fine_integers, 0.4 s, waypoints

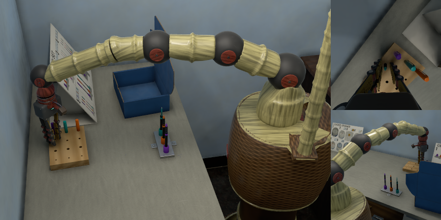R 869 37 54, 0 0 -100, -54 -84 0, 24. Base. Camera 367 1310 1193, 5 -79 -61, -100 -6 0
86888,3656,5371,-30156,8766,-17,2358,0,0,0

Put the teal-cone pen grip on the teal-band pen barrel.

86908,3669,5411,-30157,8767,-18,0,0,0,0
